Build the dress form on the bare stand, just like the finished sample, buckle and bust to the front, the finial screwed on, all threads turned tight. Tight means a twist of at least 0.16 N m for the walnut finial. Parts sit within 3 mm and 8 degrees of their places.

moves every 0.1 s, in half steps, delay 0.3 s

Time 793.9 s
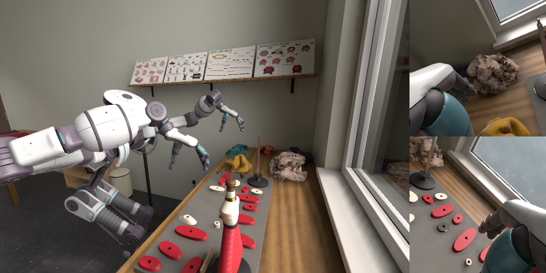C515 R480579432501600500600499495119t521486652i530630654m506630655e360545366 L544573562500600500400500505119t522514652i530370654m506370654e468567655

hold
R500496500 L500496500
R500490500e497488501 L500488500e503506493
R498480499e495476502 L498478499e506508487
R498470499e494462504 L498470499e505500485
R499462502e494452504 L497462501e504488487
R499454502e493444505 L500454500e503482484
R500446500e492440507 L500446500501500498500e504476482
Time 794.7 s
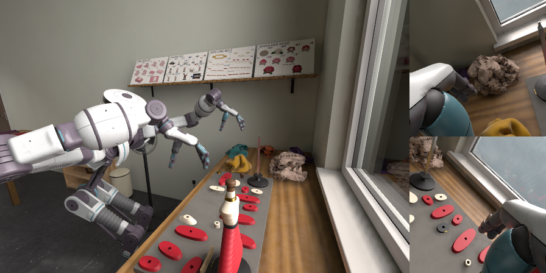C515 R480577432501600500600499495119t521486652i530630654m506630655e360543367 L544570562500600500400500505119t522514652i530370654m506370654e468568654

R501454498e493448505 L500454500e502476486
R500464500e494456504 L500462500e501476489
R500468500501500498500e495462502 L501470498e500478491
R500462500e493456501 L501462498e500472491
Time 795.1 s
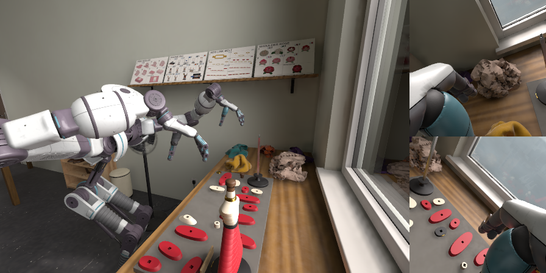C515 R479569432501600500600499495119t521486652i530630654m506630655e359532368 L544562562500600500400500505119t522514652i530370654m506370654e469565651

R500454500e494446504 L500452500e498466490
R498452499e496442505 L497450501e498464490
R500450500e496442505 L497452501e498462490
R500452500e496442505 L500454500e497462492
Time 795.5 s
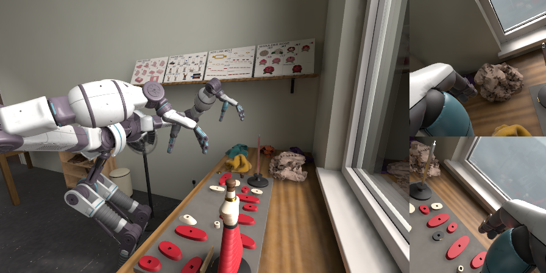C515 R480560432502600500600498495119t521486652i530630654m506630655e357523369 L544553562501600500400501505119t522514652i530370654m506370654e469560649

R500452500e493442505 L503450499e497458492
R500454500e494446504 L500454500e497462492
R500452500e494446504 L498450499e497462492
R500454500e494444504 L498452499e497462492
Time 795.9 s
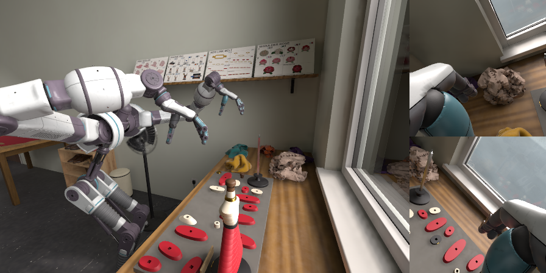C515 R479551432502600500600498495119t521486652i530630654m506630655e356510370 L544544562501600500400501505119t522514652i530370654m506370654e469552647

R498456499e493444505 L500456500e495462493
R498454499e493444505 L500454500e495462493
R500454500499500497500e493444505 L500454500e495460493
R500456500e493444505 L498454499499500497500e492460494
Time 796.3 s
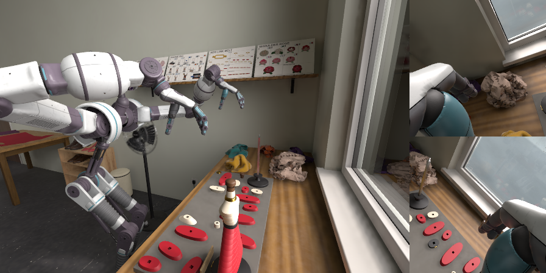C515 R479540432502600500600498495119t521486652i530630654m506630655e355499371 L544533562501600500400501505119t522514652i530370654m506370654e469544645

R497458501e493442505 L500456500e491460496
R497454501e493440505 L500454500e490458493
R500454500e492436507 L499454502e488456492
R500454500e492434507 L497454501e486456491
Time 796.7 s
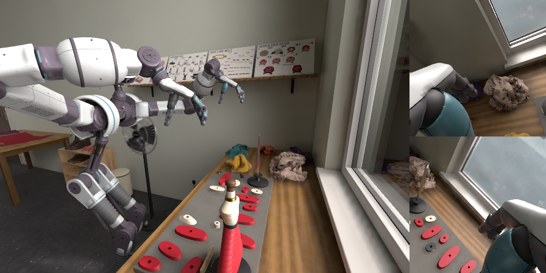C515 R479532432502600500600498495119t521486652i530630654m506630655e354487372 L544525562501600500400501505119t522514652i530370654m506370654e467536643

R498456499e491430509 L498456499e485456490
R500452500e490426511 L500454500e484454488
R500456500e491426514 L500456500e482456487
R500460500e491428514 L500462500e481460484
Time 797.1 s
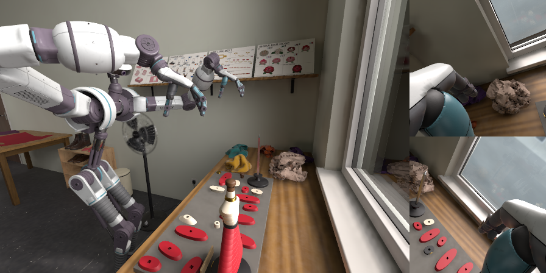C515 R479522432502600500600498495119t521486652i530630654m506630655e352474373 L543514562502600499400502505119t522514652i530370654m506370654e465527642

R500468500e493428514 L503470499e478464485
R503478499502500501500e497432516 L504482500502500501500e476468486
R504492500501500503500e503452512 L504496500501500503500e483486485
R504504500e505478507 L504508500e493506486
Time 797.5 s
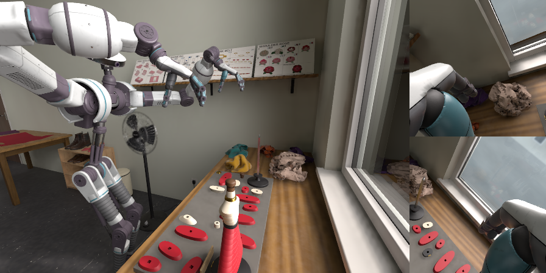C515 R479513432502600500600498495119t521486652i530630654m506630655e351459376 L543505562502600500400502505119t522514652i530370654m506370654e462518639

R504508500 L504512500e502516492
L503502499500500500500
hold
hold
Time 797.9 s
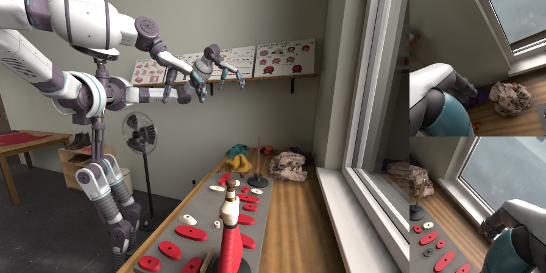C515 R479511432501600500600499495119t521486652i530630654m506630655e351448379 L544504562500600500400500505119t522514652i530370654m506370654e458515636

hold
R498496499
R500498496
R500498491500502500500
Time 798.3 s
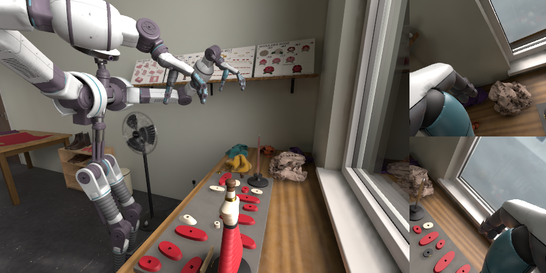C515 R480511432501600500600499495119t521486652i530630654m506630655e351449379 L544505562500600500400500505119t522514652i530370654m506370654e458516636

R497498488502502501500
R493496483503504499500
R490498480503504499500e481516489
R488500474504504497500e478518490
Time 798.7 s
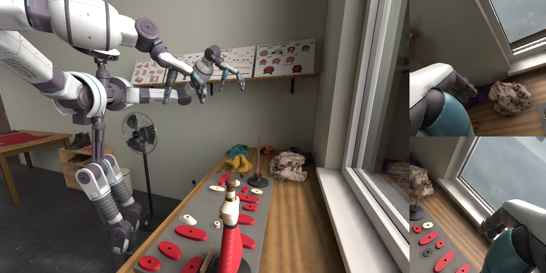C515 R480511431501600500600499495119t521486652i530630654m506630655e351449378 L544505562500600500400500505119t522514652i530370654m506370654e458516636

R489502472505504498500e477522489
R490504471505504498500
R489504468504506500500
R487504467505506498500e472534484
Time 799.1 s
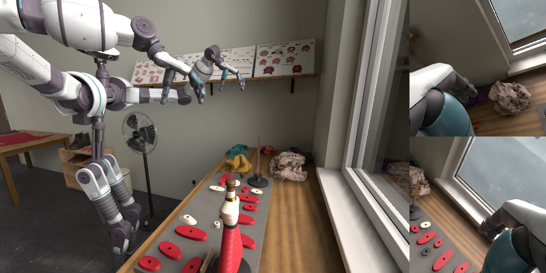C515 R478511427502600502600498492119t521486652i530630654m506630655e347452376 L544504562500600500400500505119t522514652i530370654m506370654e458515636

R484506468507506499500
R485512471509504500500
R487514472509504500500
R490516475509504500500
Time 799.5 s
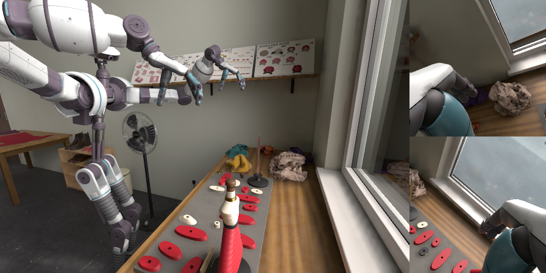C515 R476512421503600507599498488119t521486652i530630654m506630655e342459373 L544504562500600500400500505119t522514652i530370654m506370654e458516636

R492518479509502500500
R492522485509500500500e490558484
R494524490509500500500e494562484
R498524495511500501500e498560486 L500498500
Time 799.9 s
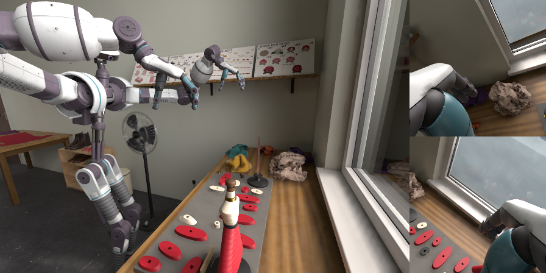C515 R473515415504599513599498485119t521486652i530630654m506630655e338470369 L544504562500600500400500505119t522514652i530370654m506370654e458516636

R500526500511498501500e508564488
R505528507511496501500e508564488
R508524515509494500500e518562491
R510524520509494500500e521562492
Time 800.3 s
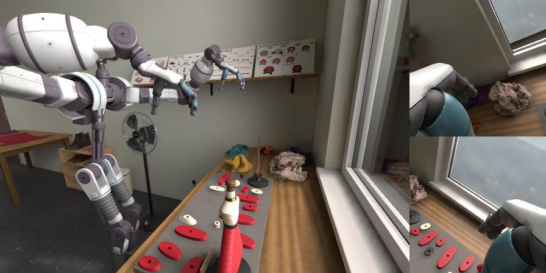C515 R472519413504598519599499485119t521486652i530630654m506630655e336482366 L544504562500600500400500505119t522514652i530370654m506370654e458515636

R512522526509494500500e527564495
R516522532509492500500
R518518537508490502500
R520518543506488501500
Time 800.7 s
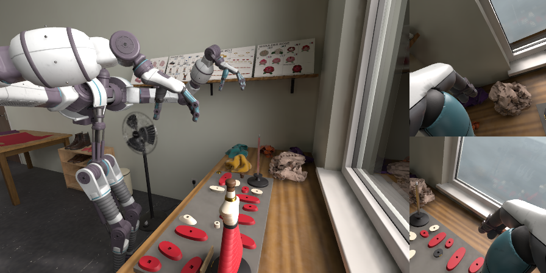C515 R473524416504596527599500488119t521486652i530630654m506630655e339494364 L544504562500600500400500505119t522514652i530370654m506370654e458515636

R521516545504488500500e546546502
R522510546504488500500e543532503
R521504550504488500500e547528504
R520500552503488499500e546526506
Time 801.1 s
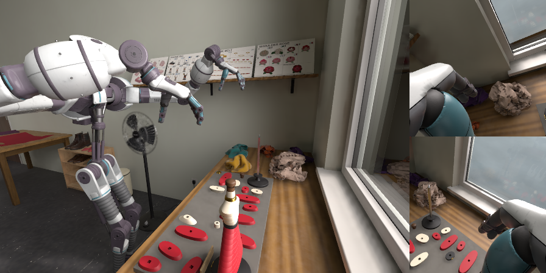C515 R477529423501594533600501495119t521486652i530630654m506630655e347506364 L544504562500600500400500505119t522514652i530370654m506370654e458515636

R516508550502488501500e548524507
R517502548503488499500e545518508
R518502546500488500500e545516508
R517498544500488500500e542510509
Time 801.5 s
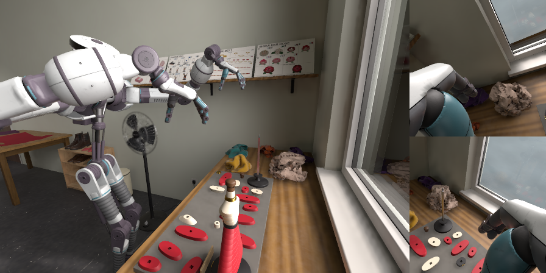C515 R481530433498594535600501503119t521486652i530630654m506630655e356513364 L544504562500600500400500505119t522514652i530370654m506370654e458515636

R513496542500490500500e539506507
R511498538500492500500e534506507
R509498533499492497500e530506507
R509492528499492497500e523502507
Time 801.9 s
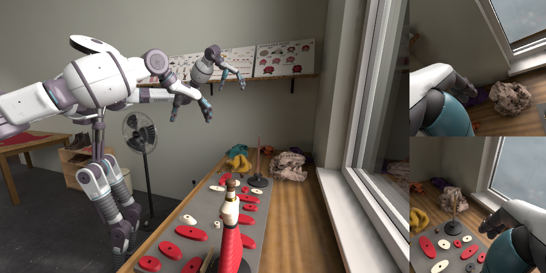C515 R484530443495594535599501512119t521486652i530630654m506630655e366516366 L544504562500600500400500505119t522514652i530370654m506370654e458515636

R506500525498494499500e522502506
R506498520500496500500e520500505
R505496513500496500500e513498504
R503498508
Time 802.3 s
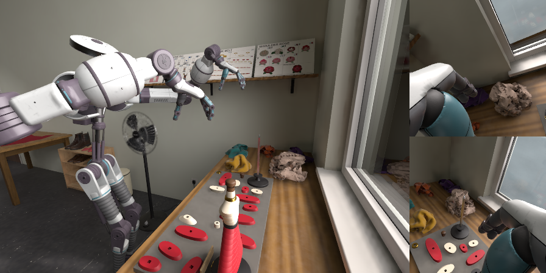C515 R486530450494594534598500518119t521486652i530630654m506630655e372517368 L544504562500600500400500505119t522514652i530370654m506370654e458515636

R500498504
hold
hold
hold
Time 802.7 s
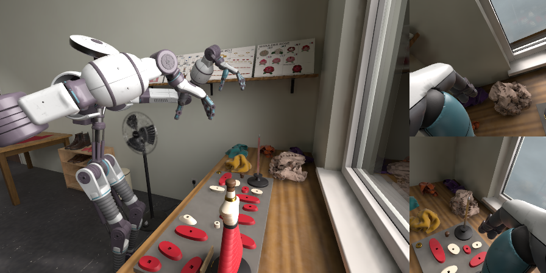C515 R487529453493594534598500521119t521486652i530630654m506630655e375517369 L544504562500600500400500505119t522514652i530370654m506370654e458515636

hold
B504501499
B514505495
B528511490
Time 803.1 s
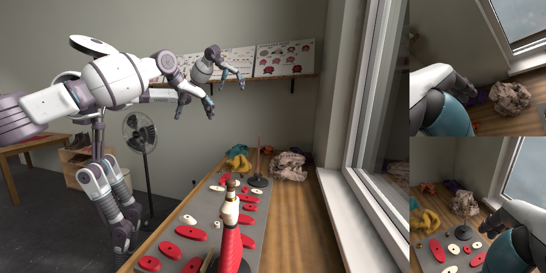C515 R487529453493594534598500520119t521486652i530630654m506630655e375517369 L544504562500600500400500505119t522514652i530370654m506370654e458515636

B542516485
B553519482
B558520480
B557520481
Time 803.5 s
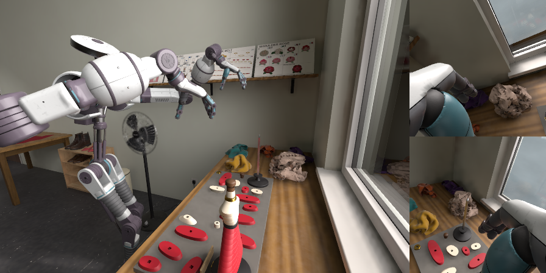C515 R488529453494594534598499520119t521486652i530630654m506630655e378517370 L546503561501600500400501506119t522514652i530370654m506370654e464515636

B550518483
B538514486
B523509491
B509503497
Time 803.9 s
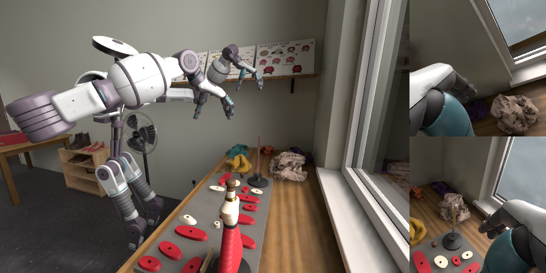C515 R510530452495594534599500514119t521486652i530630654m506630655e392517375 L575505557500600500401500512119t522514652i530370654m506370654e492515636

hold
hold
hold
hold
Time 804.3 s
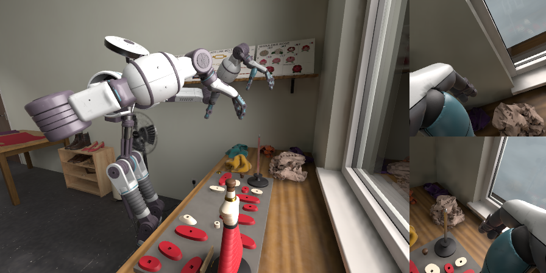C515 R520530451496594534599501511119t521486652i530630654m506630655e399517377 L587505554499600500401499515119t522514652i530370654m506370654e507515635

hold
hold
hold
hold
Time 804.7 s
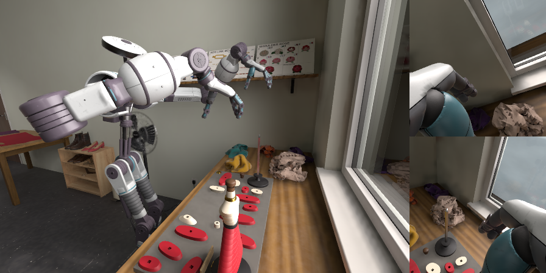C515 R517529450496594534599500511119t521486652i530630654m506630655e399517377 L584504553500600500401500515119t522514652i530370654m506370654e506515635

hold
L500500500
Li499500500m500503500
Li497500500m500524497
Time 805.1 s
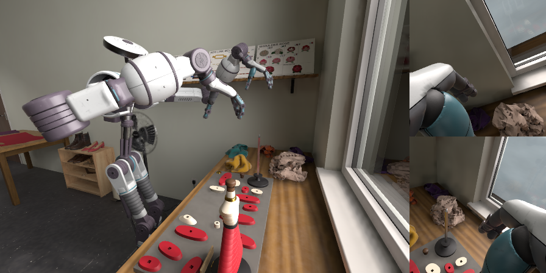C515 R518529451496594534599500511119t521486652i530630654m506630655e399517377 L585504554500600500401500514119t522514652i530370654m506370654e506515635

Li494500500m501558479
Li493500499m502567450
Lm502545446
Lm502516463
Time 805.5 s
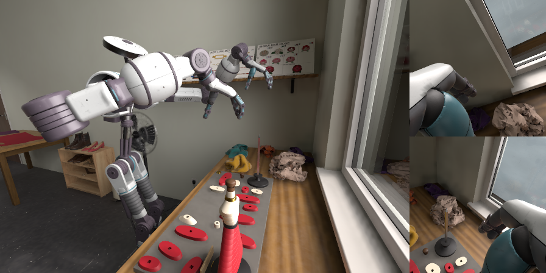C515 R518530451496594534599500511119t521486652i530630654m506630655e399517377 L585504554500600500401500514119t522514652i529370654m506378654e506515635

Lm501503486
Lm500500496
Lt500499500i500501500
L496508498t500496501i500505500m500500499
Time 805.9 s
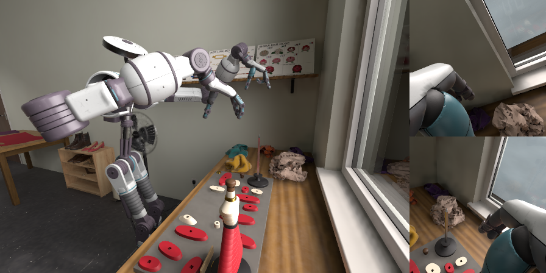C515 R518529450496594534599500511119t521486652i530630654m506630655e399517377 L585504554500600500401500514084t522514652i522374654m508445597e506515635

L491518496t500493501i500507500
L483538490t500491501i500506499
L476554486t500490500i500506498
L470570484t499490500i499507499
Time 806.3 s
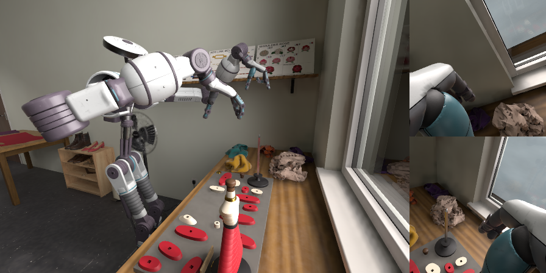C515 R518529451496594534599500511119t521486652i530630654m506630655e399517377 L585504553500600500401500514079t522512652i522380656m508445593e506515635

L468574483t499490500
L466580479497504501500t500490500i500506500
L462588477492506503500t500495500i500506500
L460596477489508504500t500496500i500504500e474568527
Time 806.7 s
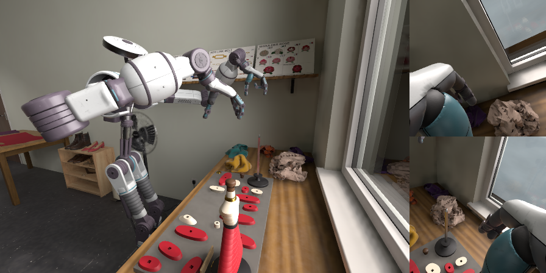C515 R518530450496594534599500511119t521486652i530630654m506630655e399517377 L581515551500600500401500514062t522500653i522389654m508446593e505523637

L458600476488508503500i500502500e469568527
L458600476488508503500t501492500i501508500m500500498e466570526
L457602473487510505500t500499500i500501500m500500501e462574524
L457602473485512504500t500499500i500498500m500500501e459572525
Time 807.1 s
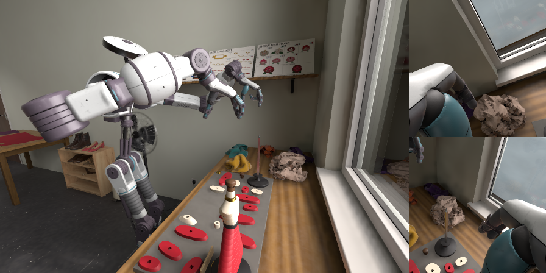C515 R518530450496594534599500511119t521486652i530630654m506630655e399517377 L573532546499600496402500518050t521491653i521396654m508446593e500536641

L456604472485512504500m500500501
L457602475485512504500
L457604475484512506500
L457604475484510506500
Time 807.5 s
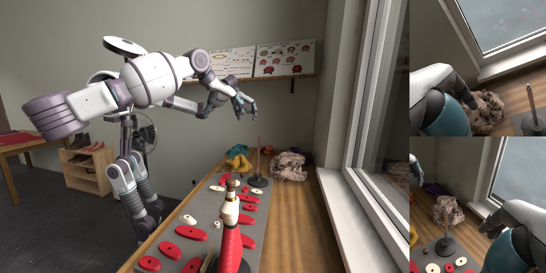C515 R518530450496594534599500511119t521486652i530630654m506630655e399517377 L564553541497599487403500525045t521487653i522398654m508446593e493550646

L457602473486510507500
L457602473486510507500
L457602473487510505500e451552514
R500500500 L457604475487510505500e451548514
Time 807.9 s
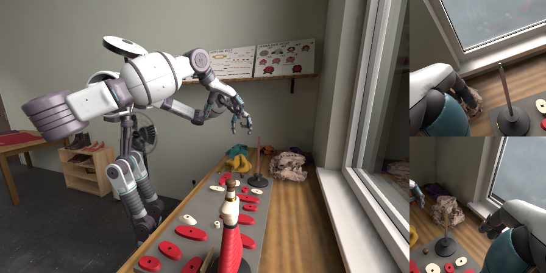C515 R518529451496594534599500511119t521486652i530630654m506630655e399517377 L555574535493597477405500532046t521487653i522396654m508446593e483564650

L457600475487510505500
L458598478489508504500
L459594478492506503500
L460590477
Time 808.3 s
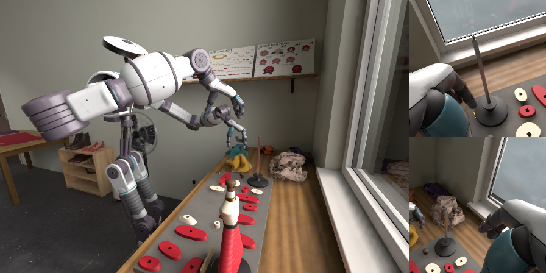C515 R518529450496594534599500511119t521486652i530630654m506630655e399517377 L546594529487594470408500539046t521487653i522396654m508446593e474575653

L458592476
L461588479
L466578484
L474558485
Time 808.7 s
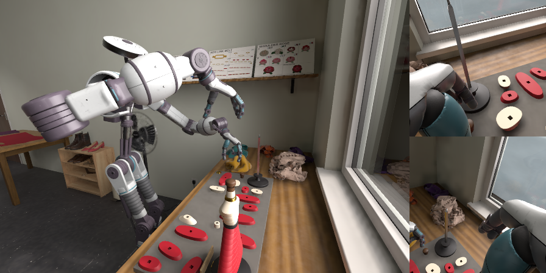C515 R518529451496594534599500511119t521486652i530630654m506630655e399517377 L537613524483592465410500543046t521487653i522396654m508446593e465584653

L481540489e486514498
L491522496
L497510501500500500500
hold
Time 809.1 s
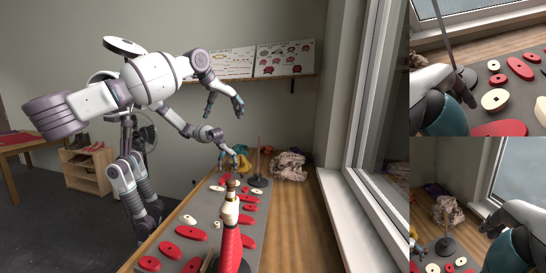C515 R518529451496594534599500511119t521486652i530630654m506630655e399517377 L530629520483592465410500543046t521487653i522396654m508446593e458592651

hold
L498514499
L498528499
L498534499
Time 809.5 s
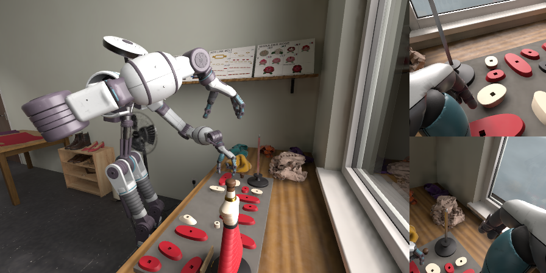C515 R518529451496594534599500511119t521486652i530630654m506630655e399517377 L529632520483592465410500543046t521487653i522396654m508446593e457592651

L500528500
L500522500
L500516500
L500512500
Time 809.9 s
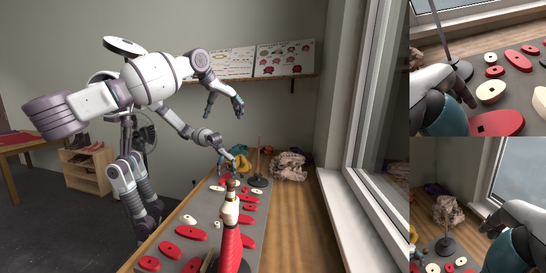C515 R518529450496594534599500511119t521486652i530630654m506630655e399517377 L529636520483592465410500543046t521487653i522396654m508446593e456594650

L498512499500500500500t499500500
hold
hold
L496508498t499498500i500502500
